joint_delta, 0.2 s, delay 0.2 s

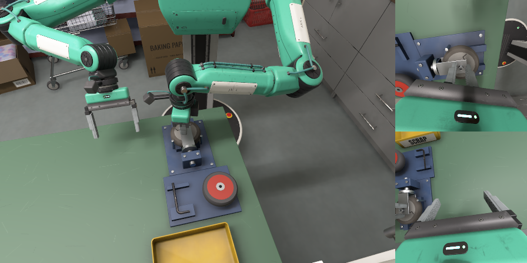R joints 58 67 -66 129 -130 71 53, 553 -287 113, 57 9 -82, 16 -99 0, 110. L joints 67 5 -74 92 68 -104 163, 520 -88 75, -1 0 -100, -99 14 1, 22. Torso joints 654. Base. Camera 982 -71 673, -60 3 -80, 5 100 1

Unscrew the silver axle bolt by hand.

R500500500500500500500501 L528508467502528530176500 B500500500
